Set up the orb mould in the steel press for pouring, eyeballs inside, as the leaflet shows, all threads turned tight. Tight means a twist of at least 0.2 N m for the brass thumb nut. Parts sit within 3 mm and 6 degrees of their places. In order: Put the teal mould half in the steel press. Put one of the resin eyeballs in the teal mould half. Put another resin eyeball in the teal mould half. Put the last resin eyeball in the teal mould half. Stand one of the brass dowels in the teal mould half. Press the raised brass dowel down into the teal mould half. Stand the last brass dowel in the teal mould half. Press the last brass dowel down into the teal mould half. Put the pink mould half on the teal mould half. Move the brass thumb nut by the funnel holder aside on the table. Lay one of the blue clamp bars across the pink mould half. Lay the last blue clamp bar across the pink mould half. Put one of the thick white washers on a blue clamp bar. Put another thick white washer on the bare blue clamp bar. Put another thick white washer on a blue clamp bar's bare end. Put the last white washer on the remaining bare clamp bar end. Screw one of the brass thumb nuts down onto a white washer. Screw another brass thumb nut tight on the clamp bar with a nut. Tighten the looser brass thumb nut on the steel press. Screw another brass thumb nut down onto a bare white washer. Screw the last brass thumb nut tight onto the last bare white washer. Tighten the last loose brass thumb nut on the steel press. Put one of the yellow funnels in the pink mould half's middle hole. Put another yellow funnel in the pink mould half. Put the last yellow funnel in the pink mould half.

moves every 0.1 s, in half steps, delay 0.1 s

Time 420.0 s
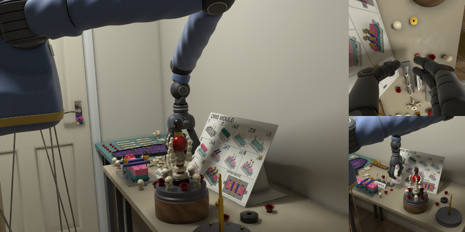C509 R507597605499600500405499469031t500472677i515526678m485526678e528454515

R554510423500420498500
R552506427500422498500
R548510424500422500500
R550508423500420498500e483484441
R549510420500422498500e483482443
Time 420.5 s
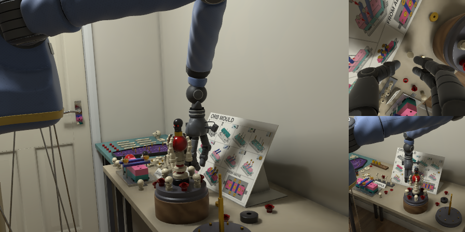C509 R520599586499600500444499417031t500472677i515526678m485526678e525451500

R543510420500422498500
R539510419500422498500
R533514416500422498500
R528516413500420500500e477492440
R516522422500426500500e478508444
